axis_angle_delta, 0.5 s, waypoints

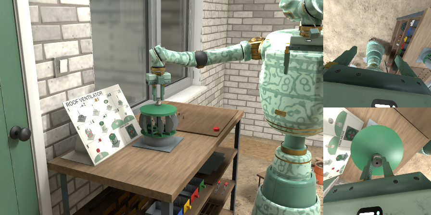R 588 -376 233, -1 -1 -100, -96 27 0, 27. L 421 260 433, 0 0 -100, 42 -91 0, 110. Base. Camera 1428 859 621, -55 -79 -28, -82 57 0

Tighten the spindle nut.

right position: 0.0 0.0 -0.1; rotation: 0.00 -0.01 -1.00 69.0; gripper: 2.1
left position: 0.0 0.0 0.0
